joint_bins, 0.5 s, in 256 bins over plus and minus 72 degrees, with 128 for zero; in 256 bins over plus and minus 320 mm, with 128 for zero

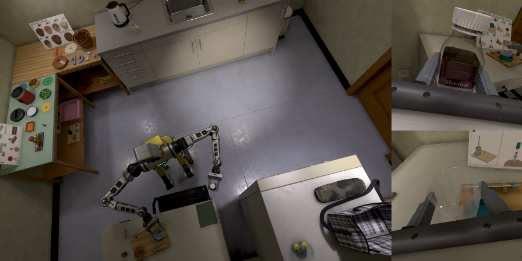R joints 107 69 -117 121 18 -40 -96, 557 -257 116, 92 16 -36, 17 -99 -1, 74. L joints -17 72 12 121 -32 14 -75, 470 265 148, 77 -64 0, -64 -77 0, 55. Torso joints 222. Base. Camera 632 279 1795, -37 5 -93, 46 88 -13

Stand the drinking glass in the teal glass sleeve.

129 133 127 127 129 133 124 149 128 128 128 128 128 128 128 103 128 128 128 128
